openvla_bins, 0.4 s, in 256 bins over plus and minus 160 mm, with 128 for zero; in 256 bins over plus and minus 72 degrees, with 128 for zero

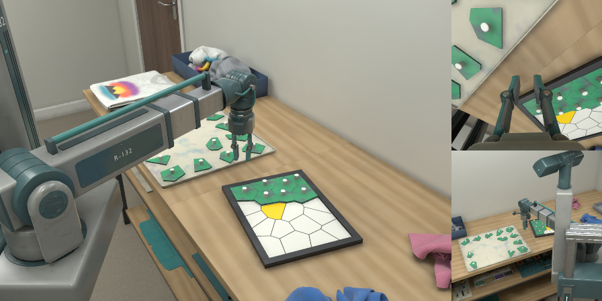R 50 13 1320, 4 87 50, 97 8 -21, 24. Base. Camera 743, -3 -87 -50

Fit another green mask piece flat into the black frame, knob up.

107 108 175 128 128 128 64 128 128 128
